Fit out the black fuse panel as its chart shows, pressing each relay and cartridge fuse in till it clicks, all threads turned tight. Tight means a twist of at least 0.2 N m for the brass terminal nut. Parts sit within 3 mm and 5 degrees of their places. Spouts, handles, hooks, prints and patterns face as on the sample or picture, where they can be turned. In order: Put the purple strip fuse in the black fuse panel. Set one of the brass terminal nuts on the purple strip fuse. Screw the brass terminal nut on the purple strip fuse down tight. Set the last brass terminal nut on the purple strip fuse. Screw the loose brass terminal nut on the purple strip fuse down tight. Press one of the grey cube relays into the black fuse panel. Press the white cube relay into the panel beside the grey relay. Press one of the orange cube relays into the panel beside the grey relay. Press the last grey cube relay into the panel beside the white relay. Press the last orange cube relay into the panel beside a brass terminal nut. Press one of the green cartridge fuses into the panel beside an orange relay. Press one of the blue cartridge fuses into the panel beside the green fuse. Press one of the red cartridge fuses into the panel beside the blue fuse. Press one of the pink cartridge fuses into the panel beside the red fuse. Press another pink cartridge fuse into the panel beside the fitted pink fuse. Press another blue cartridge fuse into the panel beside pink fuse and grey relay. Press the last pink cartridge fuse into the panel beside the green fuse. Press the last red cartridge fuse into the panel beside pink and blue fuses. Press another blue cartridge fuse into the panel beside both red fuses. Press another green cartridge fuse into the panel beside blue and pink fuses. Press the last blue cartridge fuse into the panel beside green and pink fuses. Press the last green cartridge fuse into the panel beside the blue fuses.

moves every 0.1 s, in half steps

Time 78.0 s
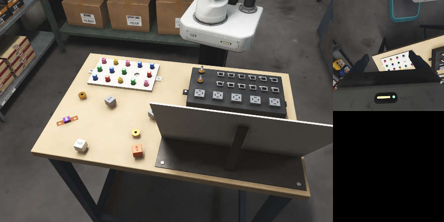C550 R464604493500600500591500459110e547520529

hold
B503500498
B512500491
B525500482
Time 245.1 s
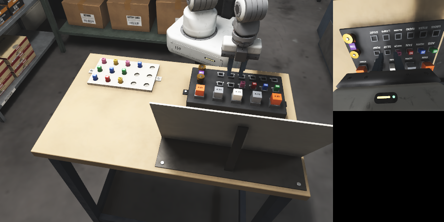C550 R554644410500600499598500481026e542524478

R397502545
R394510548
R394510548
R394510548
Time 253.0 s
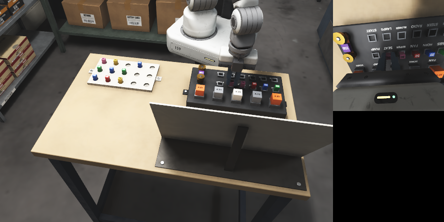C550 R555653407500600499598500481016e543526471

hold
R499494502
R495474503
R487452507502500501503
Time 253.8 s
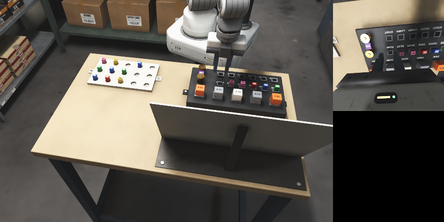C550 R543643414500600499598500481026e538522484

R396512552
R395514554
R393514555
R393514552
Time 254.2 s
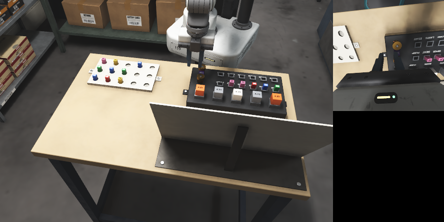C550 R522646425500600499598499481026e534521490

R393514552502498501500
R393514552
R393514552
R393514552
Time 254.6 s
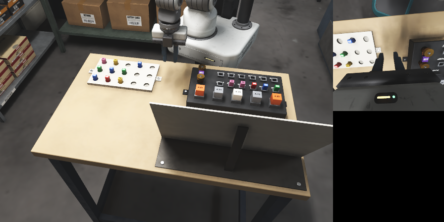C550 R501648435501600500598499482026e530521492

R393514552
R393516552
R403524547
R419534540
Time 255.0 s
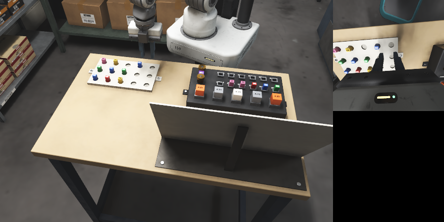C550 R480652446501600499598499481026e522522490

R447540524
R473540511
R492526504
hold
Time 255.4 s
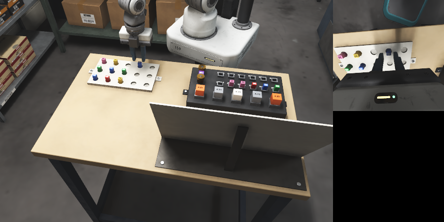C550 R473659449500600500598500482026e515524485

R500502500
hold
hold
hold
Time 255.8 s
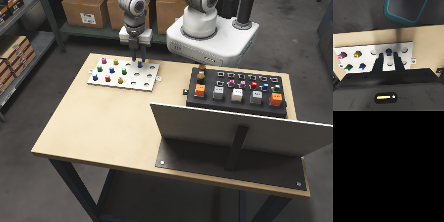C550 R473659449500600500598500482026e514524485

R503508500
R503516500500500500497
R502524501
R502522501
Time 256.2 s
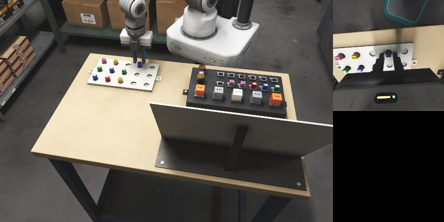C550 R473662449500600500598500482023e513525483

R500516500
R500508500
hold
hold
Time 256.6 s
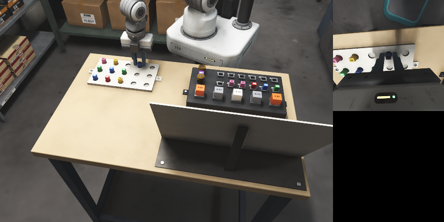C550 R473664449500600500598500482023e511526482

R500500500500500500476
hold
hold
hold
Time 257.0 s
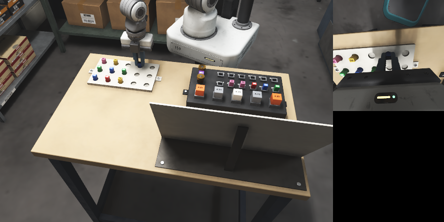C550 R473664449500600500598500482013e511526482

R501496498
R504476498
R513452493
R539442480
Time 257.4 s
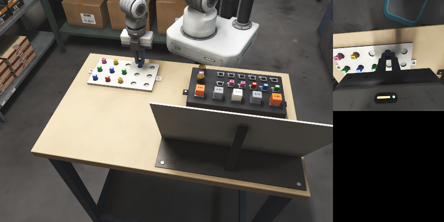C550 R474660448500600500598500481012e515525484

R566448466
R585462456
R591472451
R596480449
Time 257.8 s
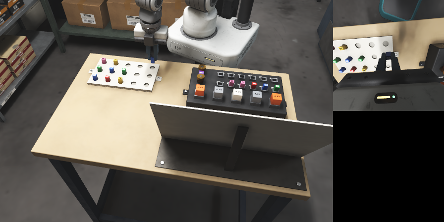C550 R489651440499600500598501482012e526522490

R597482447498500499500
R597482447
R596480449
R597480447
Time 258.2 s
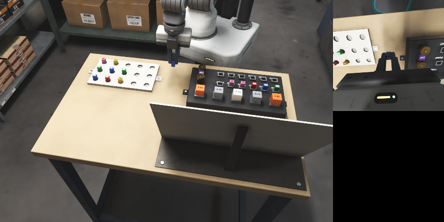C550 R509648430499600500598501482012e532521491

R597480447
R597480447
R597480447
R595484446
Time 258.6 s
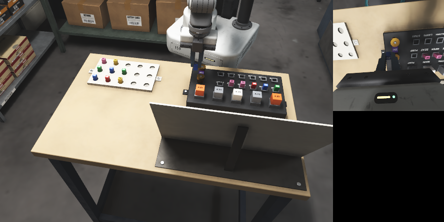C550 R528643420499600500598501482012e535521488

R594490447
R581510455
R565530465
R538542479
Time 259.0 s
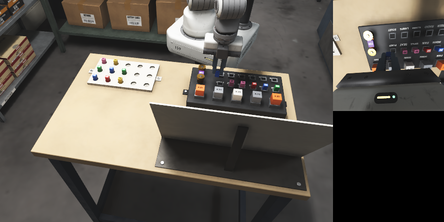C550 R544645411499600500598501482012e539523480

R517538488
R504524498
hold
hold
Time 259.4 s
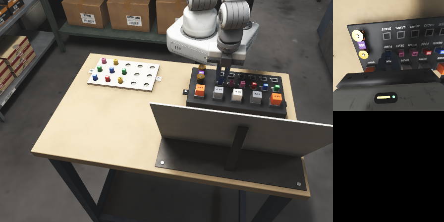C550 R546650409500600500598500482012e540524475

hold
R498506499
R498512499500502500500
R498520499
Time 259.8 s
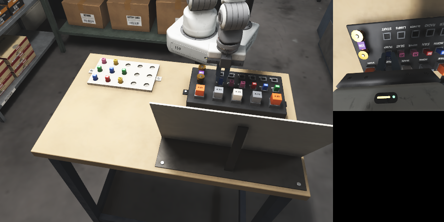C550 R546651409500600500598500481012e540525474

R498522499
R498526499
R498528499
R498526499
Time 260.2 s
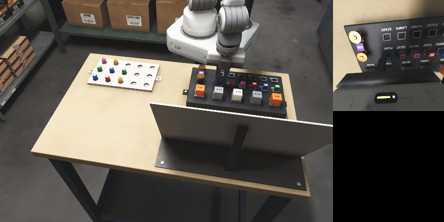C550 R546653409500600499598500481012e540525472

hold
hold
R500512500
R500498500
R500496500
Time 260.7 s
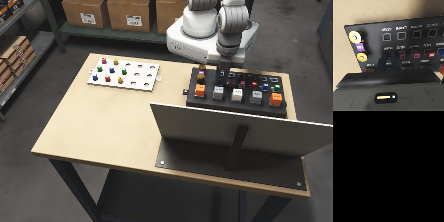C550 R546653409500600500598500481012e540525473

R500496500500500500511
hold
hold
R500496500
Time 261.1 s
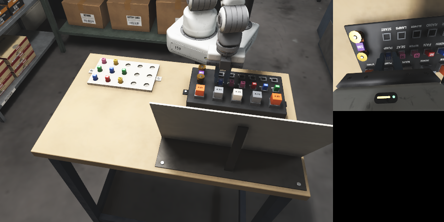C550 R546653409500600500598500481023e540525473

R499494502
R496474502
R485452506500500500503
R455452520
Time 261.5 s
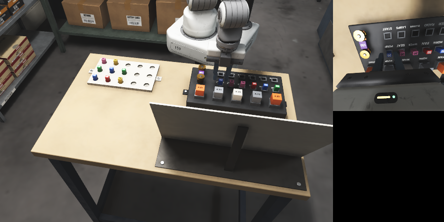C550 R545648410500600500598500481026e539524477

R424468534
R401490543
R394504545
R391514546
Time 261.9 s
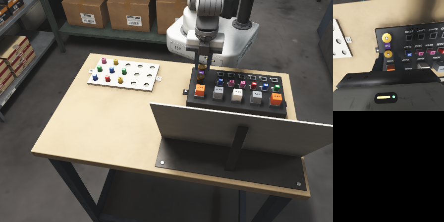C550 R528644417501600500598499481026e535522486

R391516546
R388516546
R390514547
R390514547
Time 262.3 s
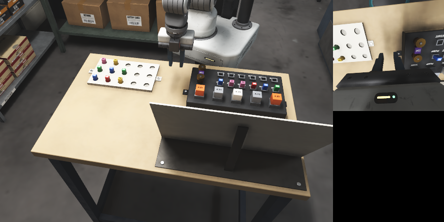C550 R506647427501600499598499481026e530522488

R388514546500498503500
R388516546
R388514546
R388514546
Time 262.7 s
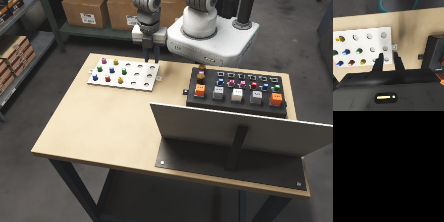C550 R484650436500600499598499481026e523523487

R388514546
R388516546502500501500
R388514546
R387514545
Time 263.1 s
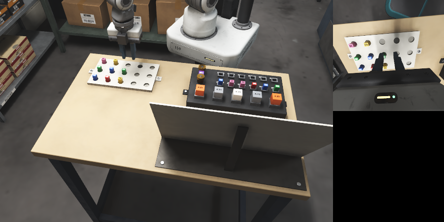C550 R462653445500600499598499481026e512525485

R388514546
R396516542
R409518537
R435524527
